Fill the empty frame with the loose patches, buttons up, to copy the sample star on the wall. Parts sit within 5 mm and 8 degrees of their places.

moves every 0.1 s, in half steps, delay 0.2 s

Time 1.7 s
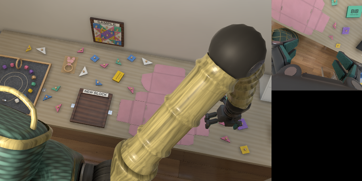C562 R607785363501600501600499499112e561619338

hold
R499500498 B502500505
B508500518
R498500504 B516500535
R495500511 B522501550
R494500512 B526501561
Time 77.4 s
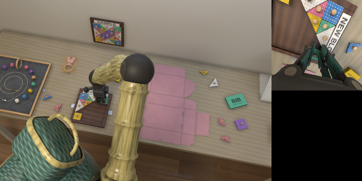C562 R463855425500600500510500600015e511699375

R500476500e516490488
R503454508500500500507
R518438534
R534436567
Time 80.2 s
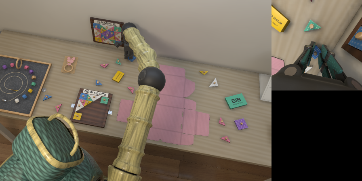C562 R501856501499600500503500600022e527749394

R502502499
hold
hold
hold
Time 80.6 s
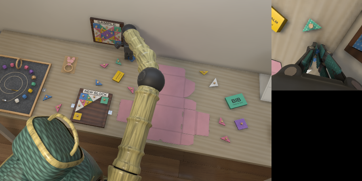C562 R502857502499600500503500600011e527750394

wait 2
R499476498
R497450492
R486426463500498500500e523428473
R474426430500494500500
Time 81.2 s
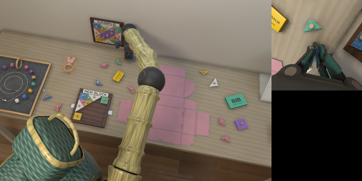C562 R501852501499600501503499600011e528746393

R462446401500488500500
R454474383498486501500
R448492375497484502500
R449498373497484502500e518430457
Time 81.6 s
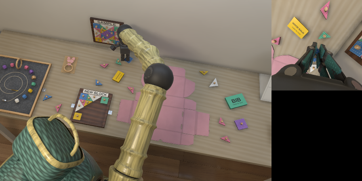C562 R494841482500600502495498600011e533724384

R451498372497484500500e513438461
R451500372497484500500e504440462
R449500373498484501500
R449500373497484502500
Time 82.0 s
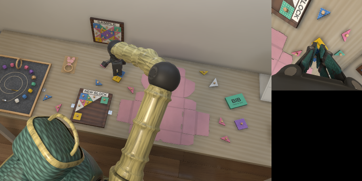C562 R483841455500600501483498599011e535709374

R449500373496484501500
R449500373497484500500
R449500373498484501500e470450470
R449500373498484501500e468456474
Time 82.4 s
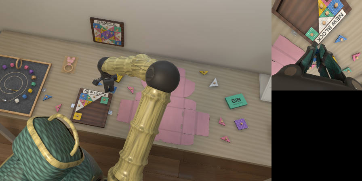C562 R472841428500600501472499596011e530696367

R451506375497486500500e457460479
R452514381497486500500
R462532404498488501500
R472546431498492501500
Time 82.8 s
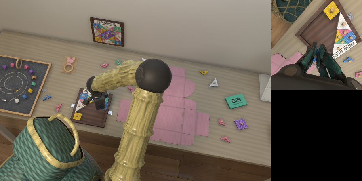C562 R462842401500600501462499592011e520686362

R486548463
R496538488
R499522498
hold
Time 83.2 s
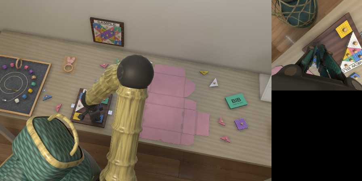C562 R458851392499600500458500591011e508687365

hold
hold
R500502500500498500500
R502506499
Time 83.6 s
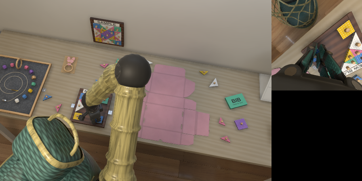C562 R458852392499600500458500591011e507687366

R502510499
R502512499502500499500
R500510500
R500508497
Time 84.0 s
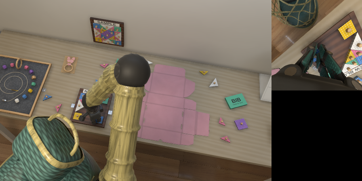C562 R458854392499600500458500591011e505688367

hold
R502504496
hold
hold
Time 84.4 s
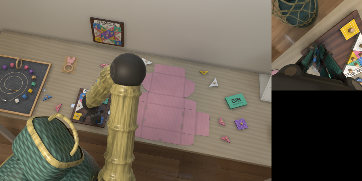C562 R459856391500600500458499591011e503688367

hold
hold
R500500500500500500510
R500500500500500500505
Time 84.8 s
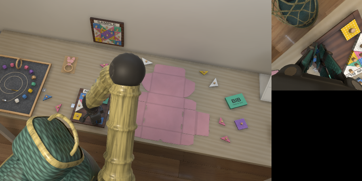C562 R459856391500600501458499591011e503688367

hold
hold
R500486500
R501464502
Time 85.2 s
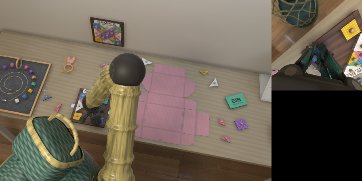C562 R459856391500600500458499591016e503688367

R522442509498506501506
R553432521497516502500
R584442537498526504500
R604466548498536507500e630508457
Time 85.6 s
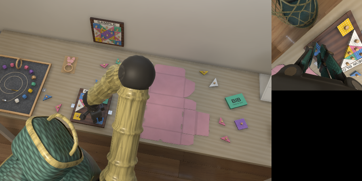C562 R464845393499600500462500593016e517684360

R615488552498542507500e626524465
R622498555499544508500e611526466
R623500553499544508500e597524463
R622498552500544507500e587524463
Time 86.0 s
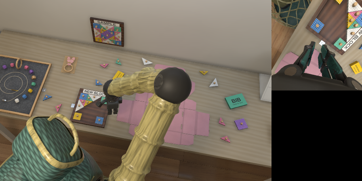C562 R488840404493600500491500600022e544688352

R622498552502546506500e580526464
R623498553502546506500
R622500552502544506500
R622500552502544506500
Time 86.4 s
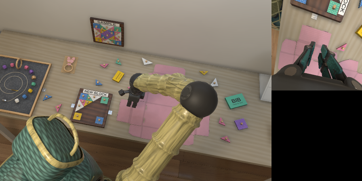C562 R515840416487599503524500597022e563694343

R625498552504544505500
R625498552506544505500
R624500551506546505500
R623500549506544505500e540532480
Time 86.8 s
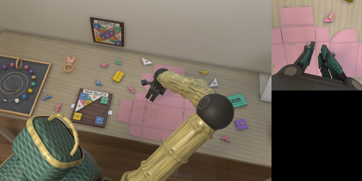C562 R542840427484598510555501584022e576700337

R624498551505544504500e537532483
R623498549507544502500
R623498549507544502500
R623500549508546504500
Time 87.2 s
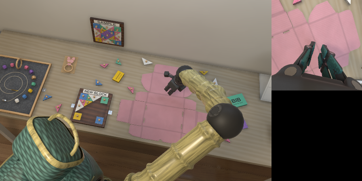C562 R569840437484597519579501561022e584708333

R623500549510546503500
R624498548508544501500
R622498547507544500500
R620498548509546498500
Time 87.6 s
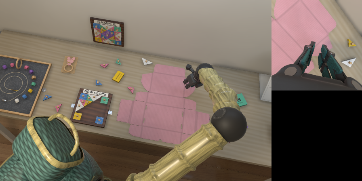C562 R596840447489595528595501532022e588715334

R620502548509544498500
R619504547510542497500
R604518540509536498500
R579534534506528498500
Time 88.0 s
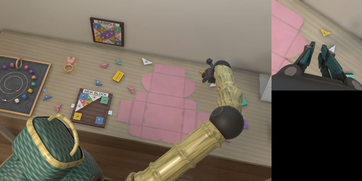C562 R623840457499594535600501500022e589723340

R548542522505516496500
R517538513e505534514
R501526504
hold
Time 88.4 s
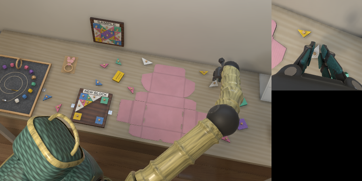C562 R635848462504592538599501487022e590733345

hold
R496498501
hold
hold
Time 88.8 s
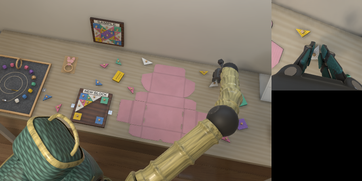C562 R635849462505592538599500487022e591734345

R498514501
R497526502
R497528502
R498520501498500501485
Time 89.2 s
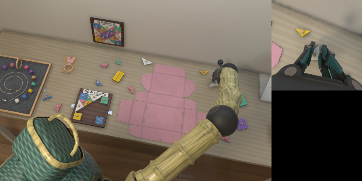C562 R634852462505592538599500487022e591736346

R499508498
hold
R499500498
R499500498
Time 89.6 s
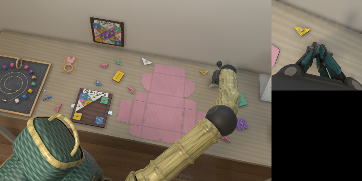C562 R634855462504593538599501487011e591738346

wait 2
R497476500
R490450497500498500500
R462428488500490500500
R428428476500482500500
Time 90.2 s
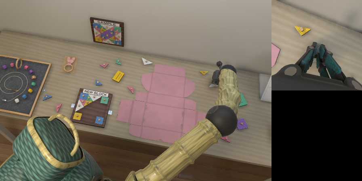C562 R634852462504592538599501487011e590734345

R398448466500472500500
R380476459498464501500
R374494456498460501500
R371500456498460501500
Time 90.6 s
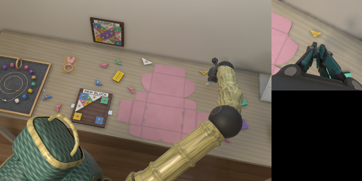C562 R617840456499592539600500503011e589719336

R371500456498460501500e507476465
R371498456498458501500e509484468
R374498456500458503500e507484475
R371502456500460503500e503486483
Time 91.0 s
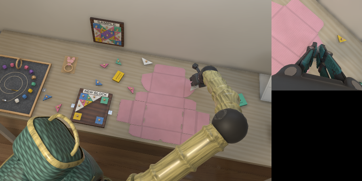C562 R590839447489593536595499531011e589712330

R371500456498460501500
R371500456498458501500
R371500456498458501500
R372502455500460503500
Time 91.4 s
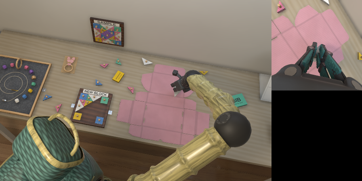C562 R563839437479593531582499558011e588708327

R372500455500460503500
R372500455498460501500
R372500455498458501500
R371500456498458501500
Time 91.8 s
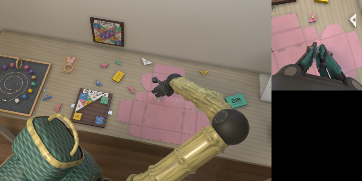C562 R536839427470593523561500579011e584705330

R372500455498460501500
R374500453500460503500e474504536
R372500455500460503500e472506540
R375500455500460500500e465506548
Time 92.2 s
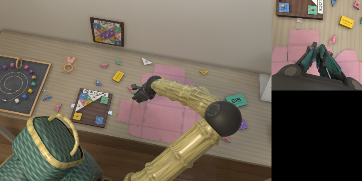C562 R509839417465593513535500594011e578704337

R374500456500460500500e457504554
R372500455500460503500e453506557
R374500453500460503500e447508559
R375500455498460501500e441510561
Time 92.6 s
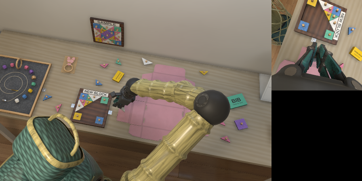C562 R482839408463593503506500600011e567704349

R376504457500460500500e436514565
R382514458501464502500e431518565
R405530465500472503500e435522563
R435544476498482501500e443528554
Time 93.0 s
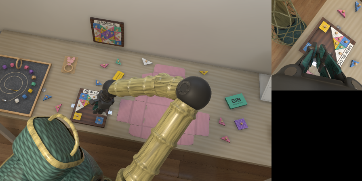C562 R456840398464593492477500597011e553705362

R465544489
R486538495501498502500
R497518500501498502500
R502506499
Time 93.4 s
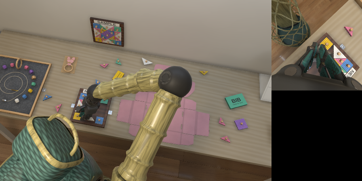C562 R444849394465593487466500594011e543710371

hold
hold
R501504502500502500500
R504508502
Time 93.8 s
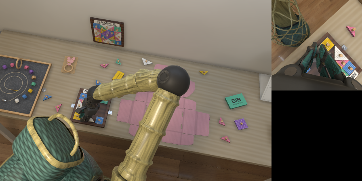C562 R444850393465593487465500594011e543711372

R501510502
R500510500
R499510498
R499508498
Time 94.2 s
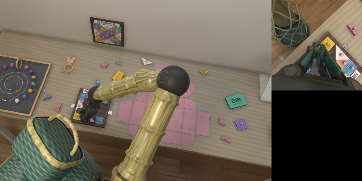C562 R444852394464593487466500594011e543712373

R499506498
R500504497
hold
hold
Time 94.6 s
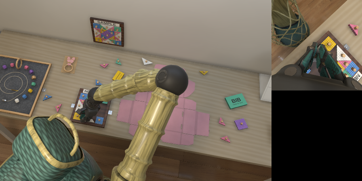C562 R444854393464593487466500594011e542712373

hold
hold
R499500498499500498510
R499500498500500500505
R498500501500500500500
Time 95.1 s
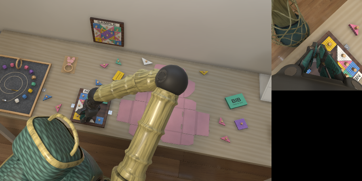C562 R444854393465593487466500594013e542712373

R500500500
R500496500
R501476502
R506452508500500500506
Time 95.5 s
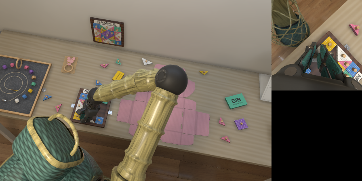C562 R444853393465593487466500594016e542712373

R526438533500502497500
R549440561501504494500
R567458585502506493500
R577482598503506490500
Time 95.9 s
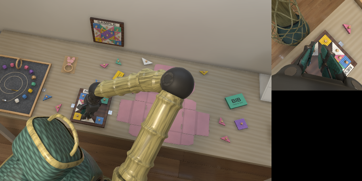C562 R449842400466594488468500595022e549708366

R582498601503506488500e525516497
R580502602505508489500
R582502601505508489500
R582502601503508488500
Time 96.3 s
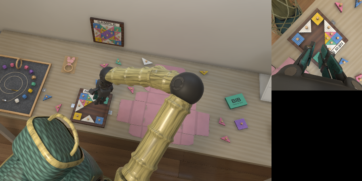C562 R466839421473596492472500596022e556711364

R581502604505508486500
R580502605505508486500e495520516
R581504604503508488500
R582504601503508488500
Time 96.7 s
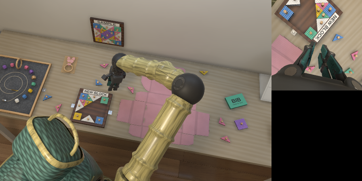C562 R484839443480598496478500598022e556715367

R581502604505508486500
R580502602505508486500e484534529
R580504602503506488500
R581506604503506488500
